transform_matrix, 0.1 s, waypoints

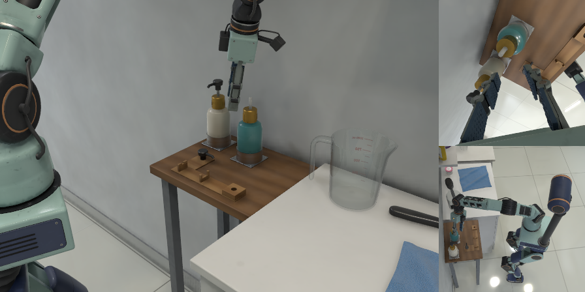R 547 197 185, 0 28 -96, -45 -86 -25, 49. Camera 74 -689 558, 39 80 -45, 90 -45 -2
matrix: 0.893 -0.451 0.000 0.547 -0.433 -0.857 0.279 0.197 -0.126 -0.249 -0.960 0.185; gripper: 0.049

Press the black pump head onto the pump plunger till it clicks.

matrix: 0.981 0.193 -0.001 0.518 0.175 -0.887 0.428 0.205 0.082 -0.421 -0.904 0.164
